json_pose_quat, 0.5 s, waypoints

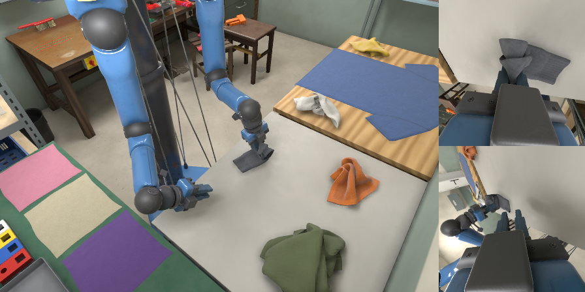R 391 -224 261, 21 80 -56, -14 -54 -83, 17. L 395 100 211, 8 26 -96, -30 -91 -27, 18. Base. Camera 780 -615 1047, -44 53 -72, 79 61 -3
{"right": {"position": [0.391, -0.224, 0.261], "rotation": [0.467, -0.875, 0.113, -0.063], "gripper": 0.017}, "left": {"position": [0.395, 0.100, 0.211], "rotation": [0.138, -0.978, 0.156, -0.017], "gripper": 0.018}, "base": [0.000, 0.000, 0.000]}

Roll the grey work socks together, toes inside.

{"left": {"position": [0.390, 0.123, 0.212], "rotation": [0.268, -0.955, 0.123, -0.031], "gripper": 0.017}}
